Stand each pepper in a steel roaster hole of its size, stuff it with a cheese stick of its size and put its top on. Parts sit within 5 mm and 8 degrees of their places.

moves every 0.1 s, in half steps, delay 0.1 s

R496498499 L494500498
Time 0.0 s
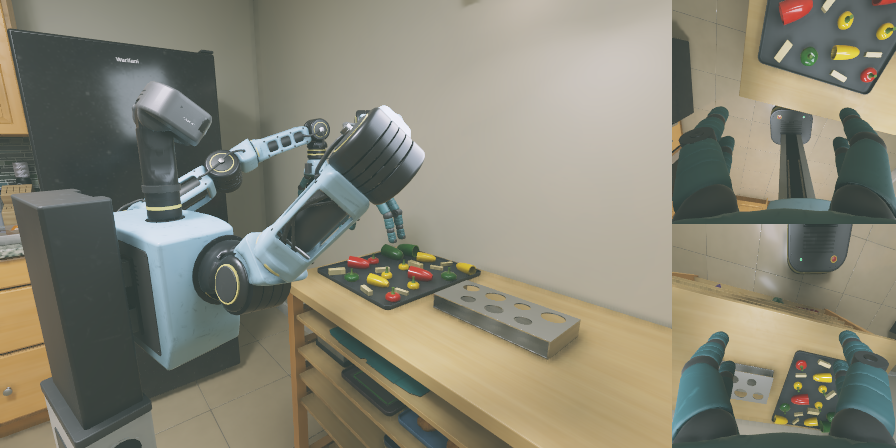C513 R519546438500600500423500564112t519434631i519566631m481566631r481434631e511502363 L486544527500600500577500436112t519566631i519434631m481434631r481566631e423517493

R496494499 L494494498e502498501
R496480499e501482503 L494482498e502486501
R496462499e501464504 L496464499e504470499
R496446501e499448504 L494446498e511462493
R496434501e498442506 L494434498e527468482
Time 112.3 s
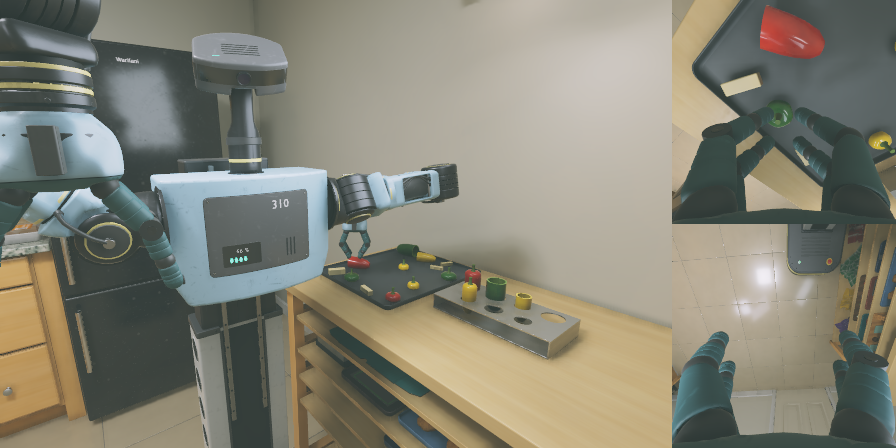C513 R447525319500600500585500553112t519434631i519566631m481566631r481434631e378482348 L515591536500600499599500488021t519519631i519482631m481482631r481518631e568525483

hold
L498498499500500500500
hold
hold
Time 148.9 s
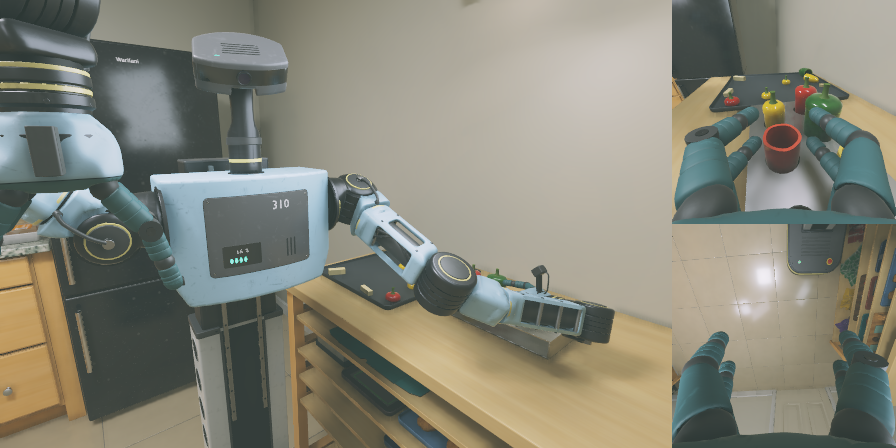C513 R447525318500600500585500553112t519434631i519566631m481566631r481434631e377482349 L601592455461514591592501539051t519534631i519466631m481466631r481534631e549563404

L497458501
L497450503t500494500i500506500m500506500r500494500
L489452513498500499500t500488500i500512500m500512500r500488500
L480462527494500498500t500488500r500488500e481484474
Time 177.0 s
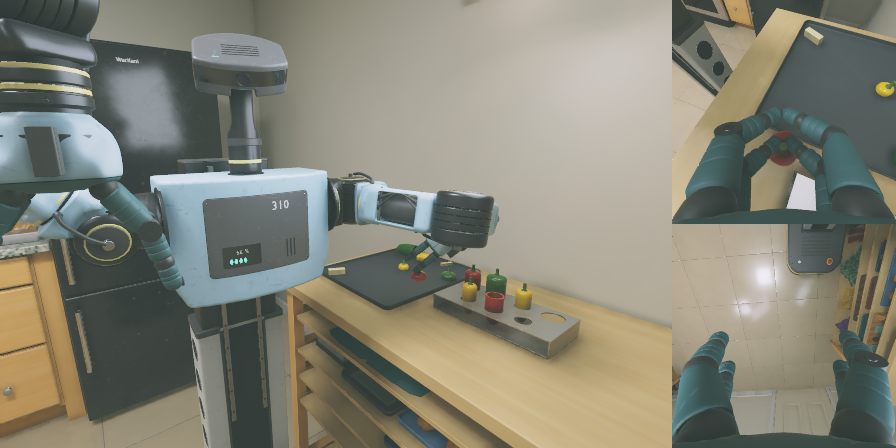C513 R447525318500600500585500553112t519434631i519566631m481566631r481434631e377482349 L557580482441571538554500584000t519505630i519492630m481490632r481508632e552530396

L617478432498482499500
L617478432498484499500
L615480432500484500500
L610486434500486500500e542476549
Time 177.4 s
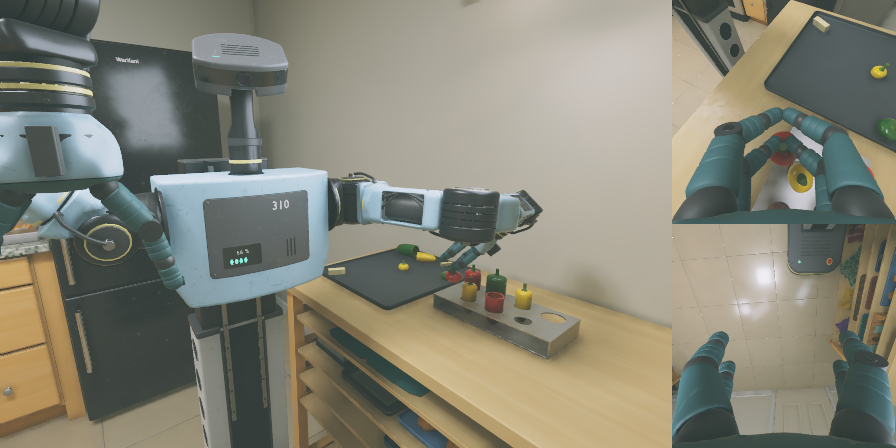C513 R447525318500600500585500553112t519434631i519566631m481566631r481434631e377482349 L577576470437571532545500589000t519505630i519492630m481490632r481508632e557529400

L596494442500488500500e543470553
L577504455498492499500e539470552
L550514471e529482540
L527520484e519492526
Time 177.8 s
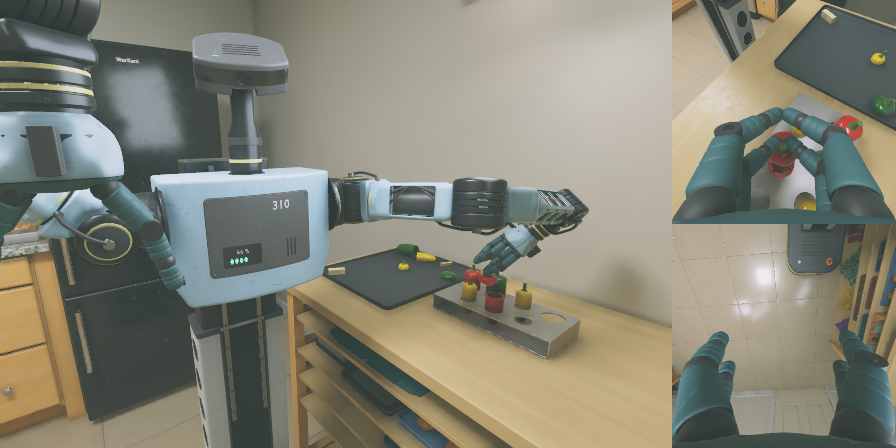C513 R447525318500600500585500553112t519434631i519566631m481566631r481434631e377482349 L594575459434570528539500592000t519505630i519492630m481490632r481508632e564525408

L511518491499498497500
hold
hold
hold
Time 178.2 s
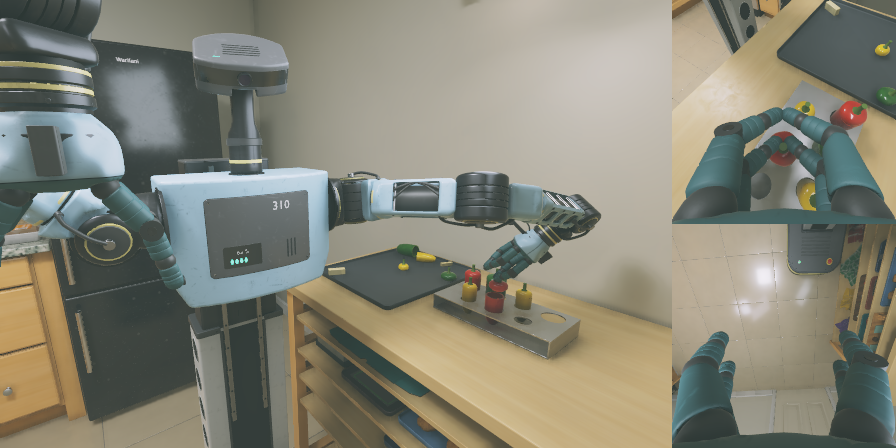C513 R447525319500600500585500553112t519434631i519566631m481566631r481434631e377482349 L598578457434570527538500593000t519505630i519492630m481490632r481508632e566524411

hold
L493506502
L491514501
L492522499
L496524501
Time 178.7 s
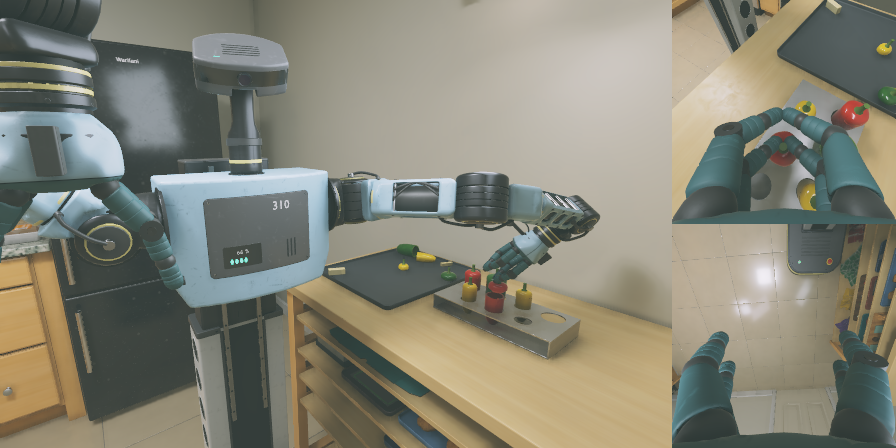C513 R447525319500600500585500553112t519434631i519566631m481566631r481434631e377482349 L598579457435571527538500593000t519505630i519492630m481490632r481508632e566524411

L497522501
L499518502i500503499
Lt500502500i500500499m500503498r500497498
L497504501t500508501i500494501m500497499r500504499
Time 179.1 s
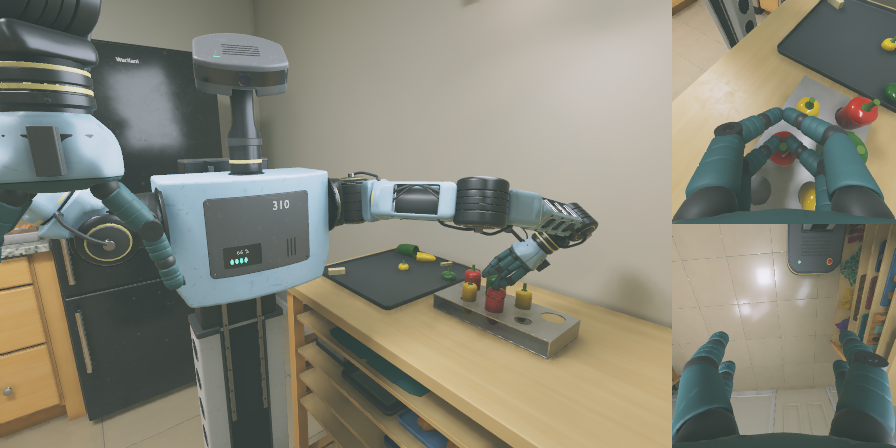C513 R447525318500600500585500553112t519434631i519566631m481566631r481434631e377482349 L598583457435571527538500593000t519505630i519492630m481490632r481508632e566526411

Lt500512501i500490501m500493499r500508499
Lm500492500r500509500
Lm500494500r500507500
Li500498500m500497500r500503500
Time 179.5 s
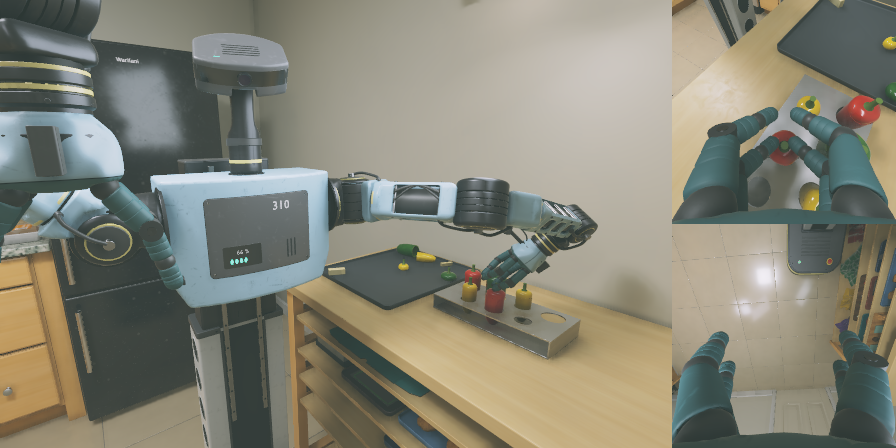C513 R447525318500600500585500553112t519434631i519566631m481566631r481434631e377482349 L597584457435571527538500593015t519515631i519485631m481485631r481514631e566527411

hold
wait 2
L498488499
L497476501
L497458501
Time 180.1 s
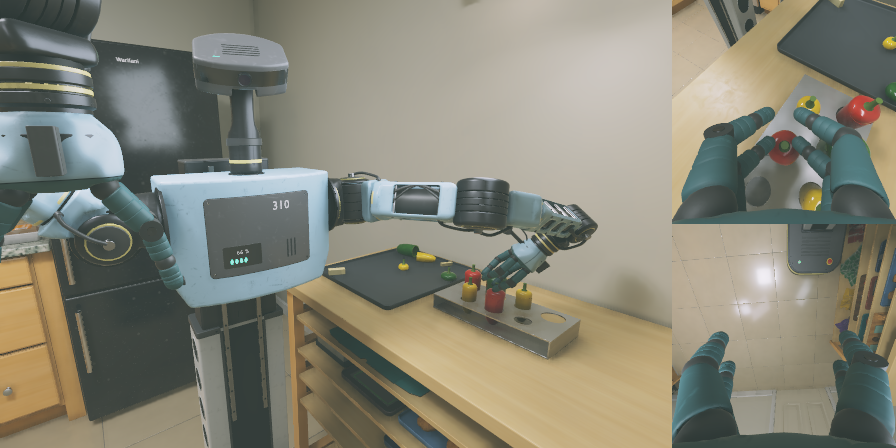C513 R447525319500600500585500553112t519434631i519566631m481566631r481434631e377482349 L598583457435571527538500593019t519517631i519483631m481482631r481517631e566527411

L497446501
L497446501
L497456501
L497474501
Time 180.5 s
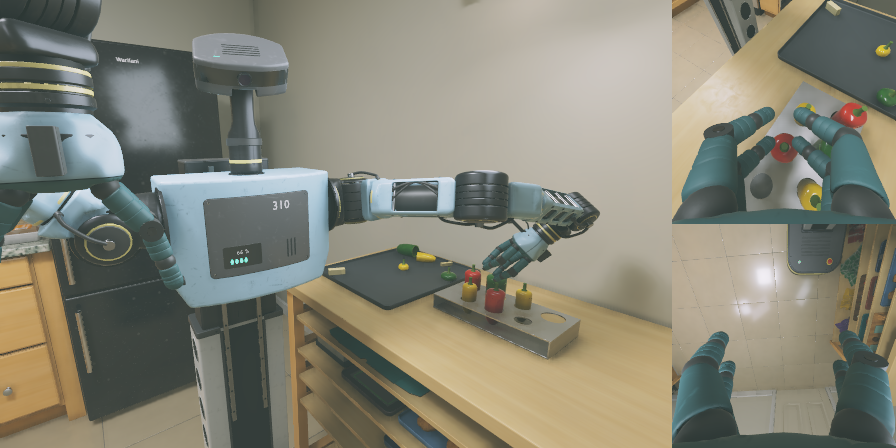C513 R447525319500600500585500553112t519434631i519566631m481566631r481434631e377482349 L598576457435571527538500593019t519517631i519483631m481482631r481517631e565523410

hold
hold
hold
B499500500
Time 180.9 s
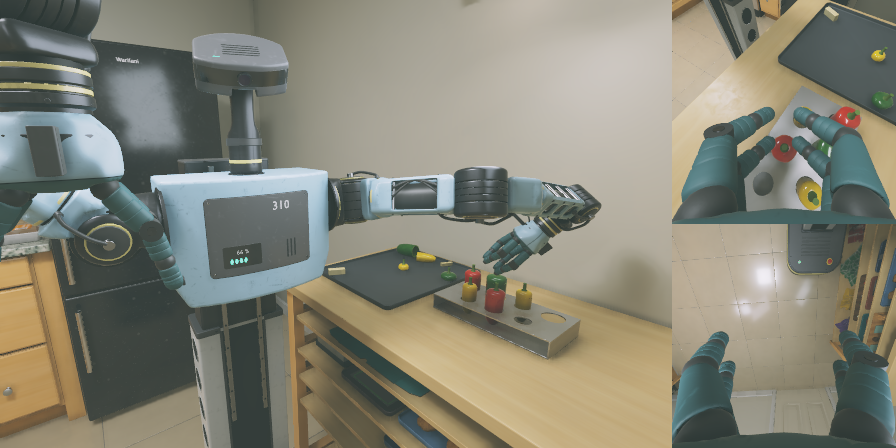C513 R447525318500600500585500553112t519434631i519566631m481566631r481434631e377482349 L598572457435571527538500593019t519517631i519483631m481482631r481517631e565521410

B493500502
B480499504
B465499508
B452499510
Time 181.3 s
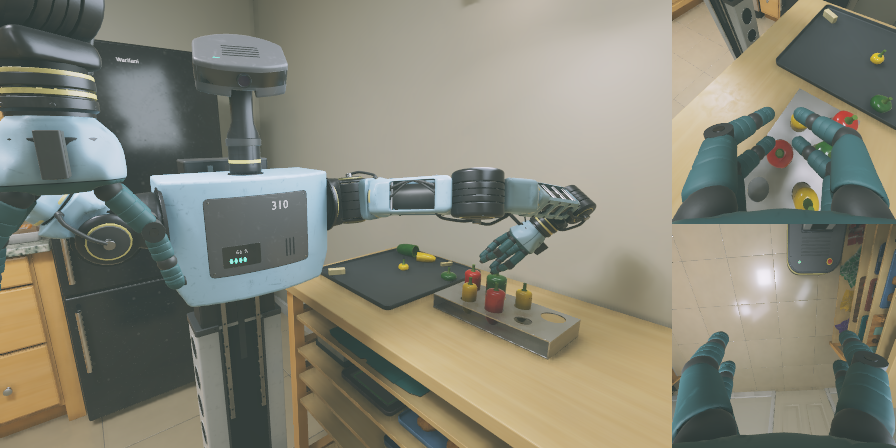C513 R446526321500600501584500554112t519434631i519566631m481566631r481434631e376482351 L595573461434570527537500593019t519517631i519483631m481482631r481517631e563522414

B443498512
B437498513
B436498514
B439498514
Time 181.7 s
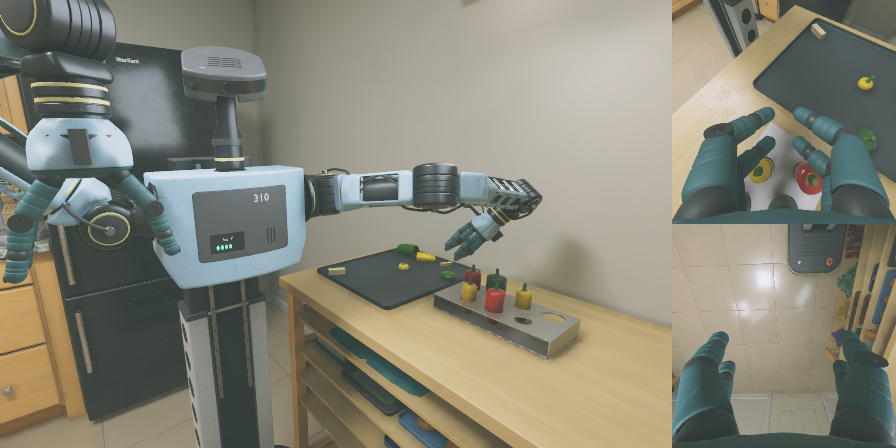C513 R435525343500600500582500557112t519434631i519566631m481566631r481434631e366482367 L580572487434571524534500594019t519517631i519483631m481482631r481517631e551521436

B445498512
B455498510
B468499507
B484499504
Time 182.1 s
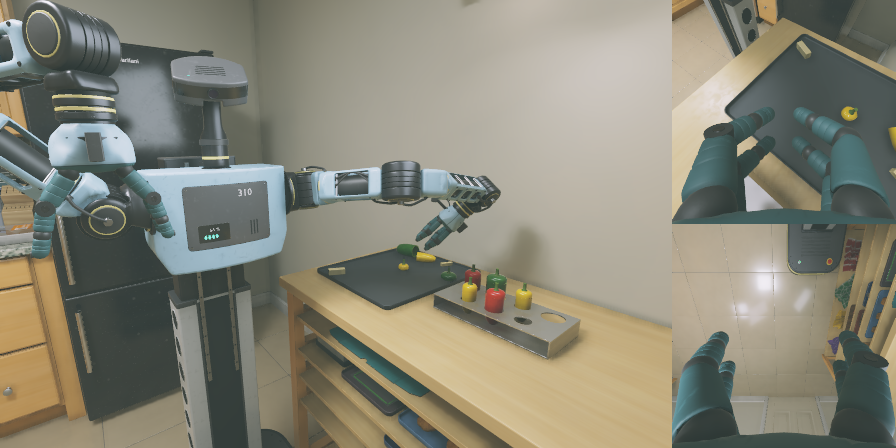C513 R426525360500600500581500559112t519434631i519566631m481566631r481434631e356482383 L566572509433571521531500595019t519517631i519483631m481482631r481517631e538522458

hold
hold
hold
hold
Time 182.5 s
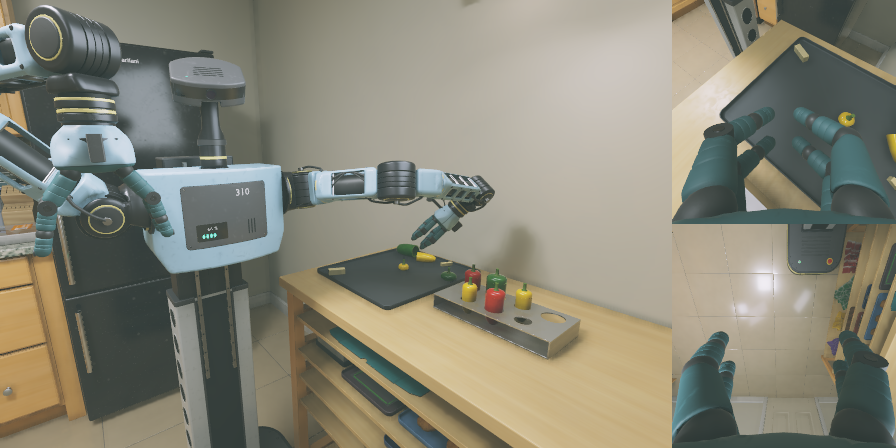C513 R426525360500600500580500560112t519434631i519566631m481566631r481434631e354482386 L565573510433571522530500595019t519517631i519483631m481482631r481517631e536522462

hold
hold
hold
hold
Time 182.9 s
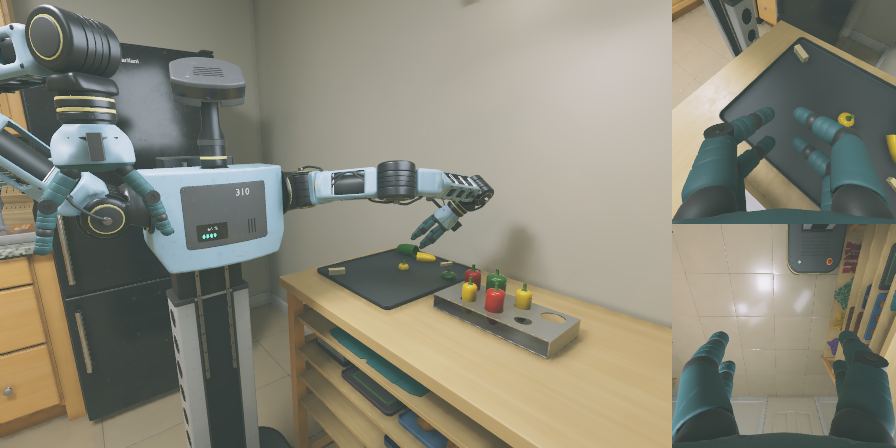C513 R425525362500600500580500560112t519434631i519566631m481566631r481434631e354482386 L564572511433571521530500595019t519517631i519483631m481482631r481517631e536521462

hold
hold
hold
L497488503
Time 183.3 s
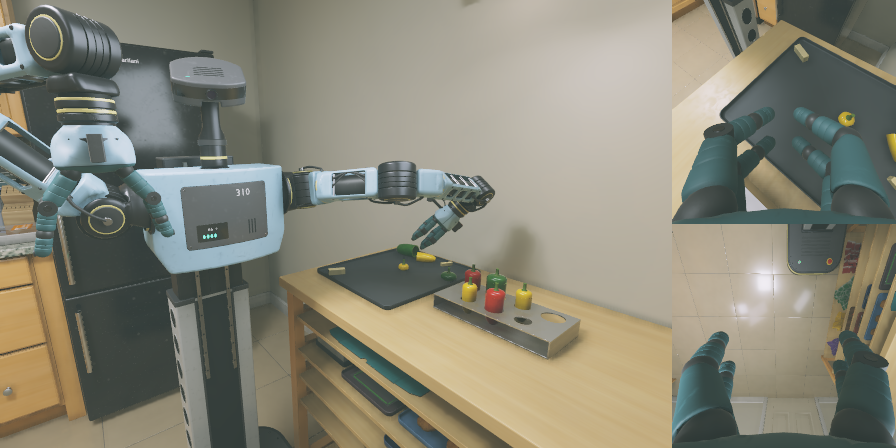C513 R426525361500600500580500560112t519434631i519566631m481566631r481434631e354482386 L565572511433571521530500595019t519517631i519483631m481482631r481517631e536522462

L497478501t500506500i500494500m500494500r500506500
L499470508t500518500i500482500m500482500r500518500
L500472519501496496500t500520500i500480500m500480500r500521500
L501484540506488489500i500484500
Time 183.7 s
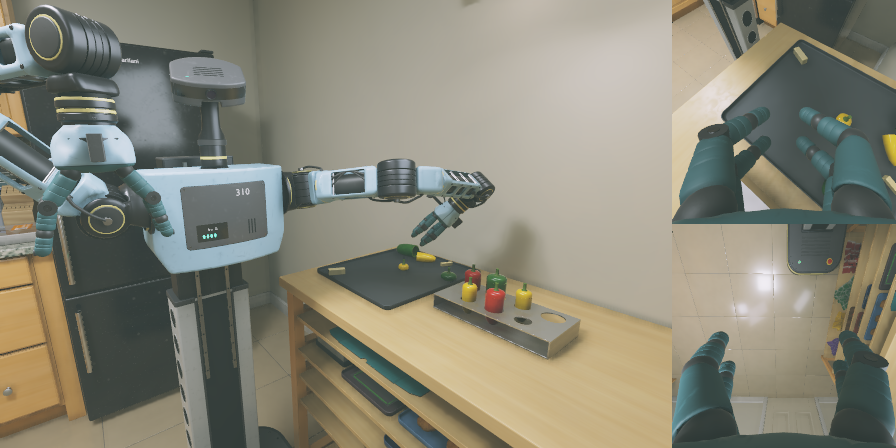C513 R426525361500600500580500560112t519434631i519566631m481566631r481434631e354482386 L565569512433571521530500595038t519528632i519474631m481474631r481526631e536520462

L503498558513478481500
L502508566518468472500
L501514564521458463500
L499516557523450459500
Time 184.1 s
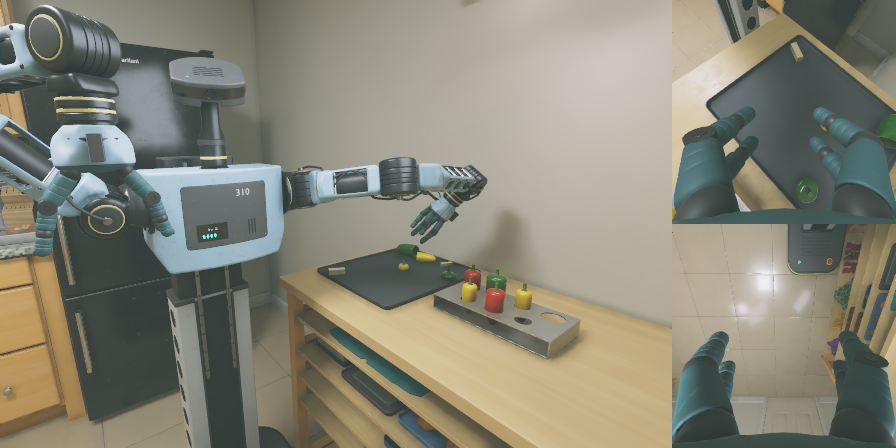C513 R426525361500600500580500560112t519434631i519566631m481566631r481434631e354482386 L566569521439577518516490598060t519538631i519462631m481462631r481538631e538520466

L501518551521444457500
L502518549519442458500
L502520549516440459500
L504520550513440462500
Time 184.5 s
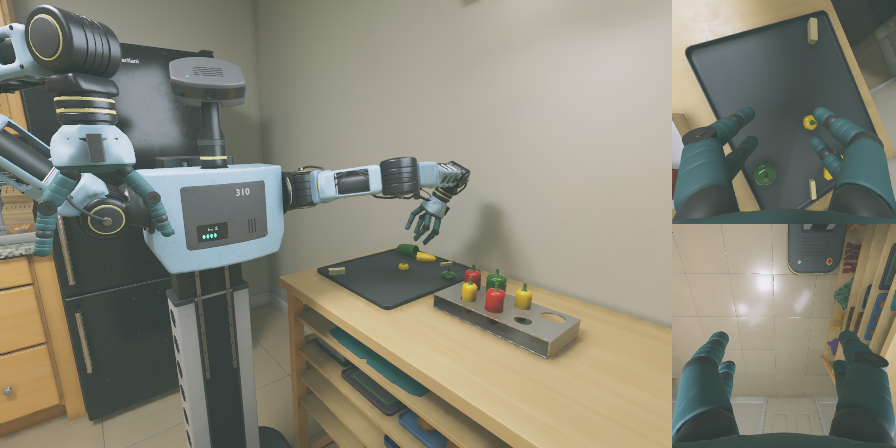C513 R426525361500600500580500560112t519434631i519566631m481566631r481434631e354482386 L567573529455589510479479595060t519538631i519462631m481462631r481539631e539519468

L504520550511438463500
L506520551508438465500
L508520551505436466500
L508520551501436466500
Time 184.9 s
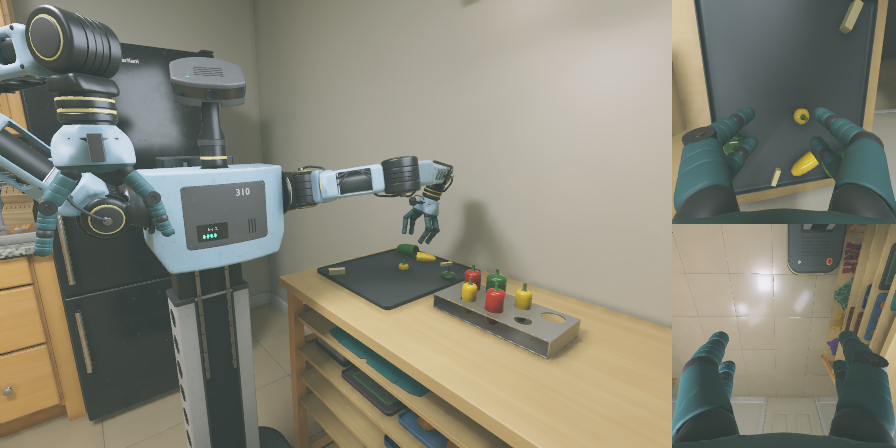C513 R426525361500600500580500560112t519434631i519566631m481566631r481434631e354482386 L568577538472596502442481579060t519538631i519462631m481462631r481539631e540519473

L509518552498434468500
L509518554496434469500
L511516555493434470500
L511516555488434473500
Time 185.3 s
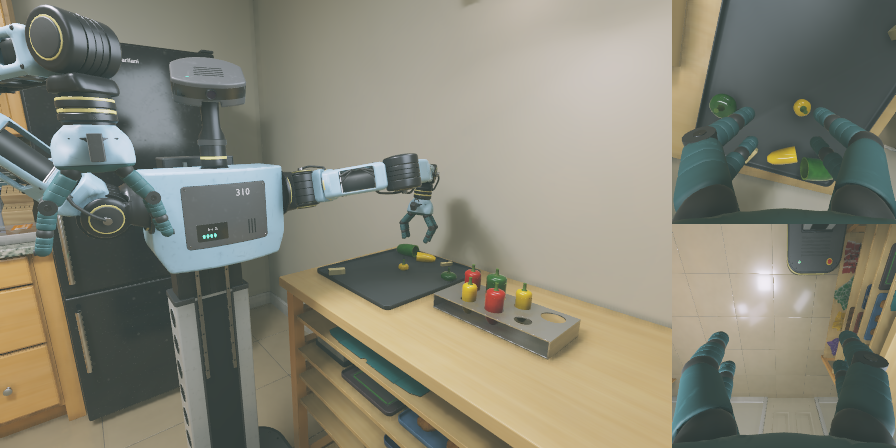C513 R426525361500600500580500560112t519434631i519566631m481566631r481434631e354482386 L571580547492599494414496550060t519538631i519462631m481462631r481539631e542518480

L511516555486434474500
L510514556481434474500
L512514557479434476500
L511512559476434477500
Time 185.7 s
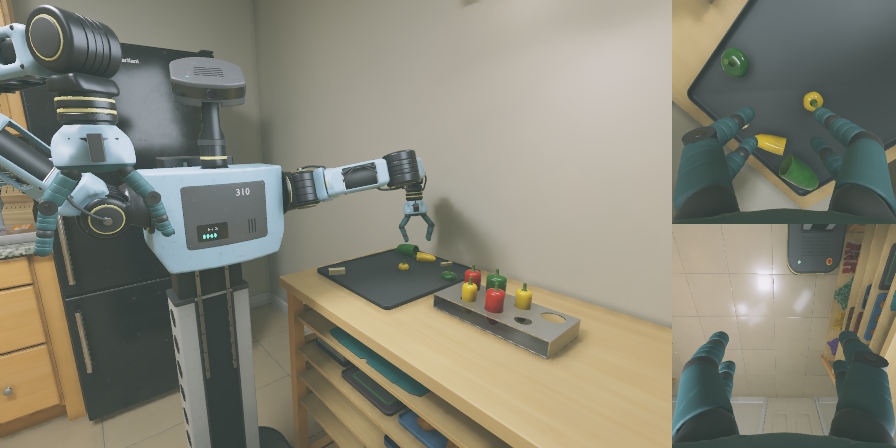C513 R426525361500600500580500560112t519434631i519566631m481566631r481434631e354482386 L574583556511598485402513513060t519538631i519462631m481462631r481539631e544516491

L511512559473436480500
L511512561470436481500
L510512563466438482500
L509514567464440481500
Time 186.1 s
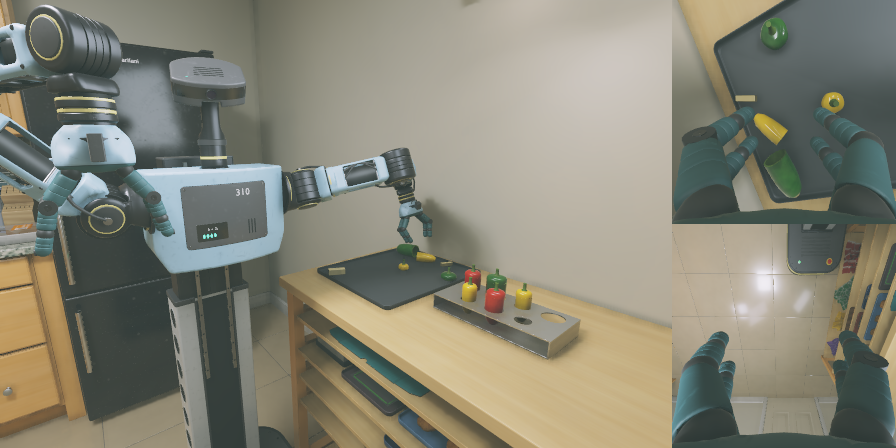C513 R426525361500600500580500560112t519434631i519566631m481566631r481434631e354482386 L576585566529593477407522472060t519538631i519462631m481462631r481539631e543516505

L509514571464442483500
L510516575467450486500
L510516575472460490500
L507516564481476493500
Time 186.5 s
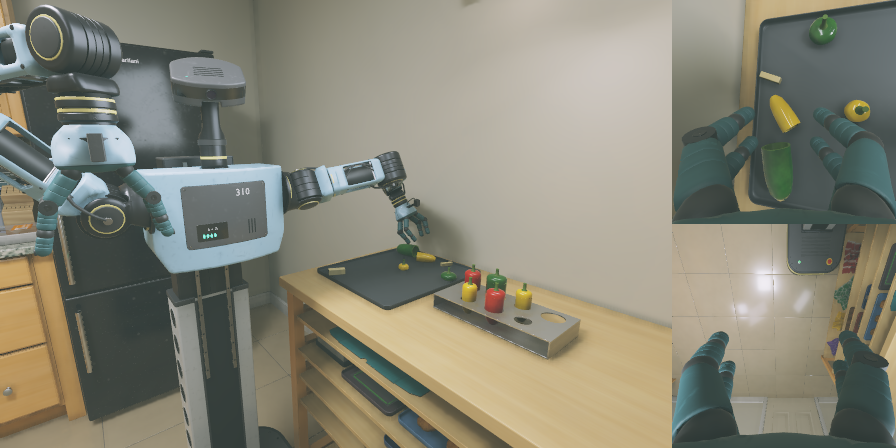C513 R426525361500600500580500560112t519434631i519566631m481566631r481434631e354482385 L579588578545584471424520439060t519538631i519462631m481462631r481539631e540519520

L504512548491486495500
L502506526
hold
hold
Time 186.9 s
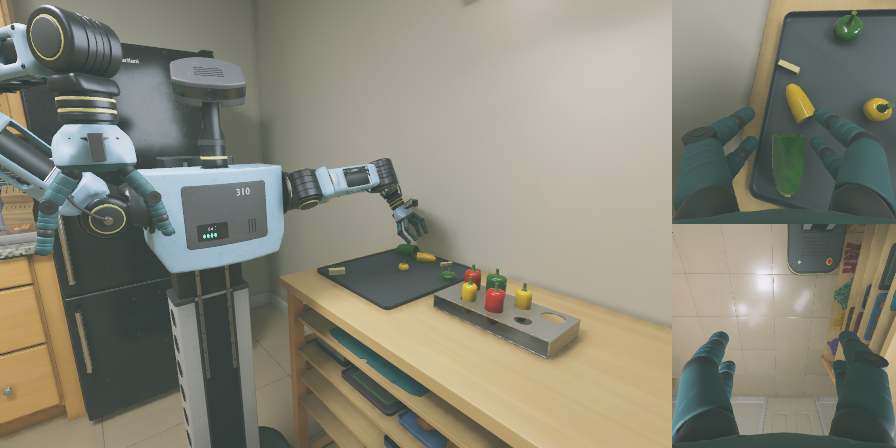C513 R426525361500600500580500560112t519434631i519566631m481566631r481434631e354482385 L580590586550581469430517431060t519538631i519462631m481462631r481539631e536525531

hold
L497498501
L497500501
L497508501
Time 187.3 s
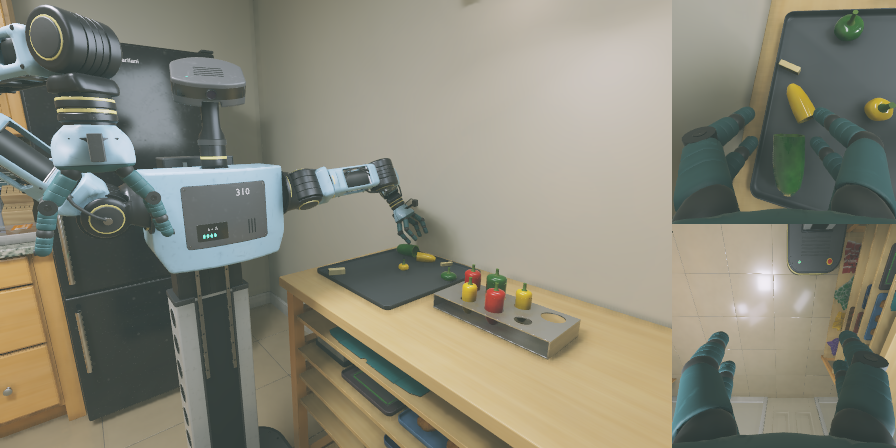C513 R426525361500600500580500560112t519434631i519566631m481566631r481434631e354482385 L580590586550581470430518431060t519538631i519462631m481462631r481539631e536525531

L496518501
L495534502498502499500
L494546504
L496550505
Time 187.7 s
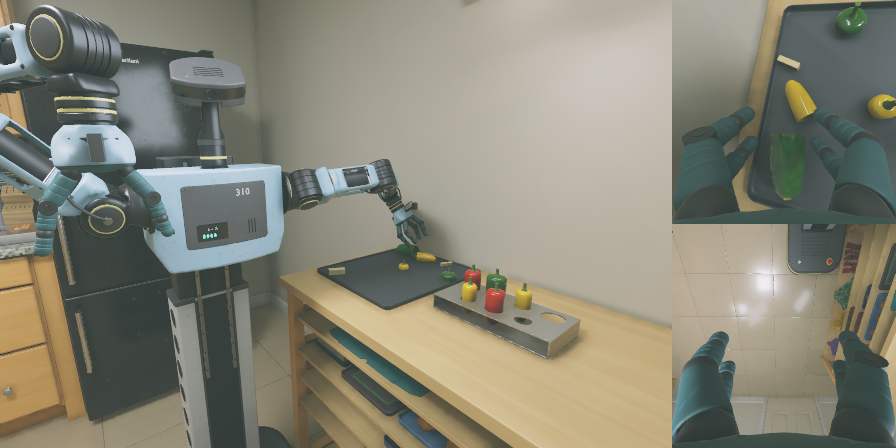C513 R426525361500600500580500560112t519434631i519566631m481566631r481434631e354482386 L580594586550581469429517431060t519538631i519462631m481462631r481539631e535525532

L497546503
L497534501
L499522497
L496512499
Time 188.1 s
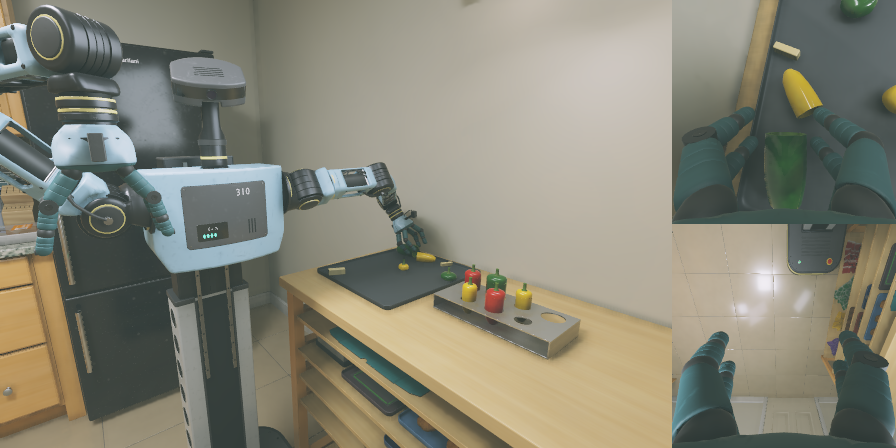C513 R426525361500600500580500560112t519434631i519566631m481566631r481434631e354482386 L580602587550581468429517432060t519538631i519462631m481462631r481539631e533529535

hold
hold
Lt500495500i500505500m500505500r500495500
hold
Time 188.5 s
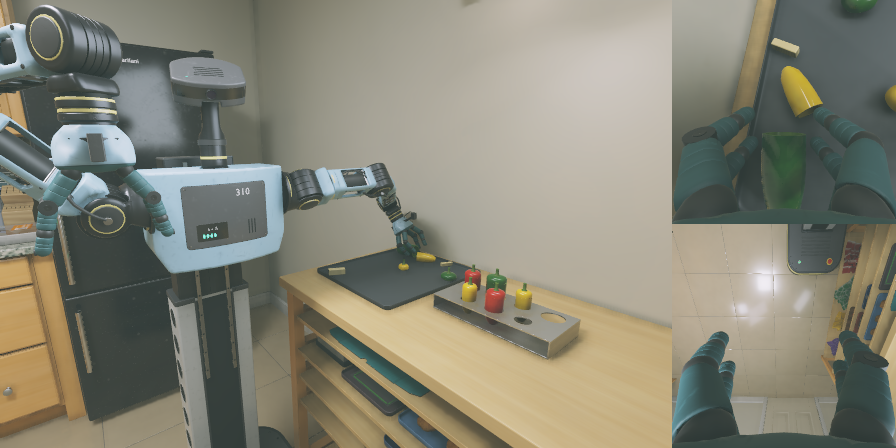C513 R426525361500600500580500560112t519434631i519566631m481566631r481434631e354482386 L580603586550581469429517432060t519538631i519462631m481462631r481539631e533529536

Lt500495500i500505500m500505500r500495500
Lt500495500i500505500m500505500r500495500
Lt500495500i500505500m500505500r500495500
Lt500499500i500501500m500501500r500499500
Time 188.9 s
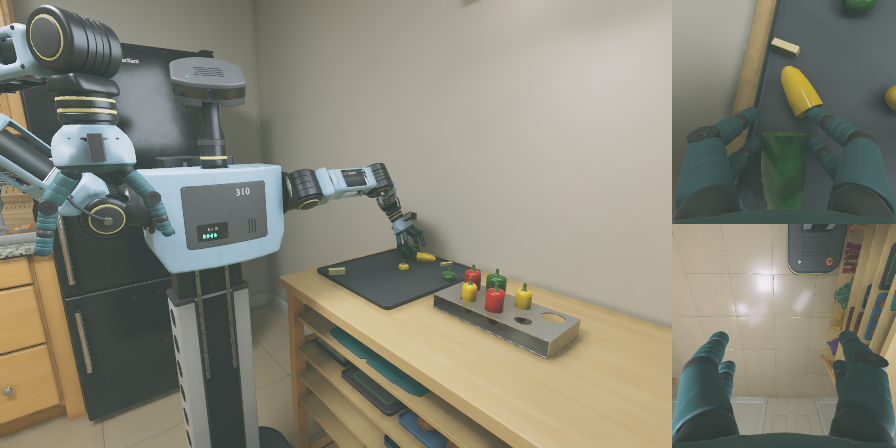C513 R426525361500600500580500560112t519434631i519566631m481566631r481434631e354482386 L580603586550581469429517432048t519532631i519467631m481468631r481533631e533529536

Lt500497499i500506499m500506499r500494499
Lt500494499i500510498m500511498r500489498
Lt500494499i500510498
Lt500494499i500509498m500512498r500487498
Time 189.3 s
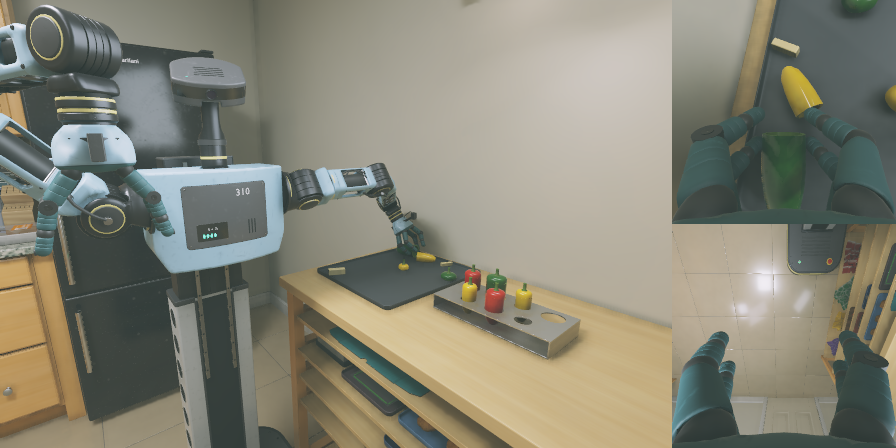C513 R426525361500600500580500560112t519434631i519566631m481566631r481434631e354482386 L580603586550581469429517432036t519527630i519474630m481470631r481531631e533529536

Lt500503500i500495501m500502500r500497500
Lt500504501
Lr500497500
Lm500503500r500496500
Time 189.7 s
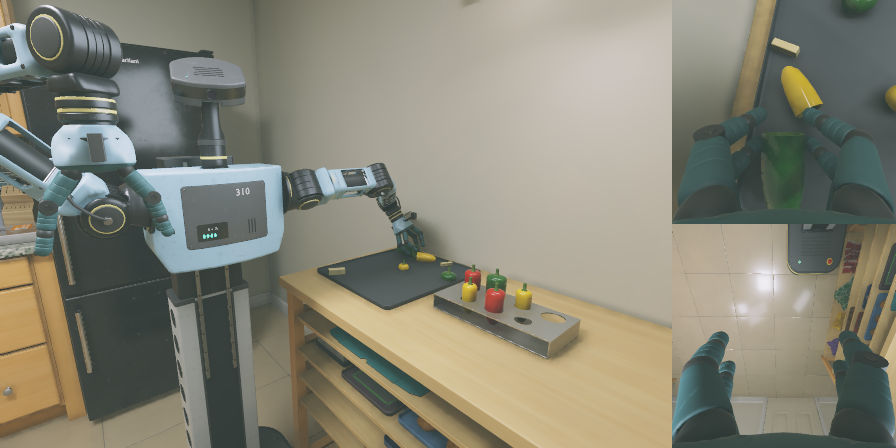C513 R426525361500600500580500560112t519434631i519566631m481566631r481434631e354482386 L580603586550581469429517432038t519528631i519474631m481469631r481531631e533529536

Lt500501500m500504500
Lr500495500
Lm500505500
Lm500506500r500494499
hold
Lm500507499r500494499
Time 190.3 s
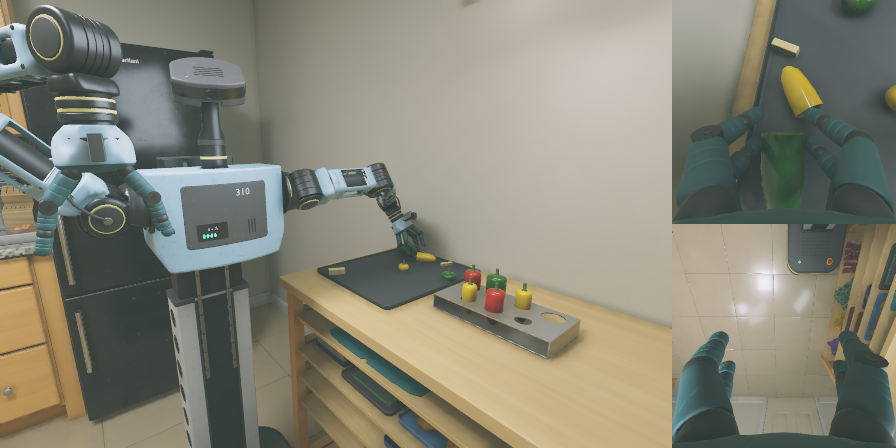C513 R426525361500600500580500560112t519434631i519566631m481566631r481434631e354482386 L580603586550581469429517432041t519529631i519471631m481469632r481531632e533529536

Lr500494499
Lr500493499
Lm500508498
hold
Lm500508498
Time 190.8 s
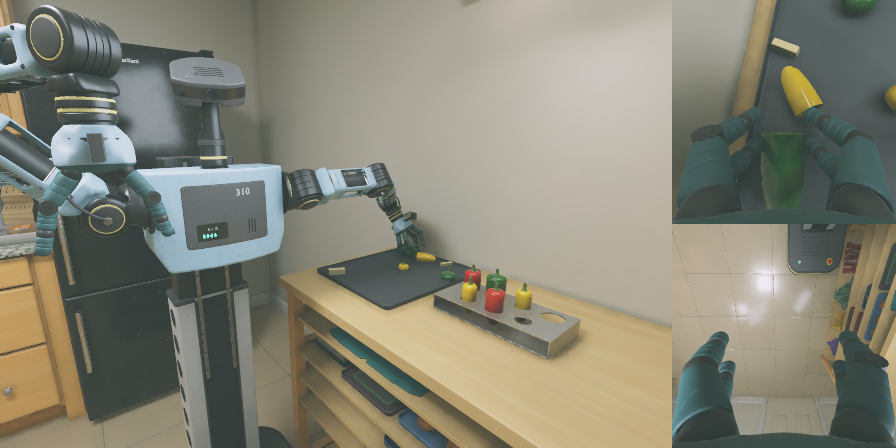C513 R426525361500600500580500560112t519434631i519566631m481566631r481434631e354482386 L580603586550581469429517432041t519529631i519471631m481469632r481530632e533529536

L496492499m500508498r500492498
L496480499m500509498
L498460499
L498440499r500491498
